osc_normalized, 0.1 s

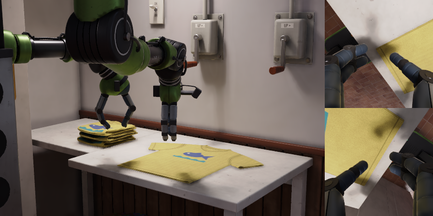R 439 -91 123, 0 1 -100, -83 -56 0, 35, tips 0 -27 145, 12 25 147, -12 25 147. L 437 120 125, 0 0 -100, 83 -56 0, 36, tips 0 27 145, 12 -26 146, -12 -26 146. Base. Camera -559 -888 431, 76 63 -18, 64 -77 -1

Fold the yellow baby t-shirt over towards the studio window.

[0.000, 0.000, 0.000, 0.000, 0.000, 0.000, 0.43, 0.000, 0.000, 0.000, 0.000, 0.000, 0.000, 0.000, 0.000, 0.000, 0.000, 0.000, 0.000, 0.000, 0.000, 0.000, 0.43, 0.000, 0.000, 0.000, 0.000, 0.000, 0.000, 0.000, 0.000, 0.000, 0.000, -0.115, 0.002]
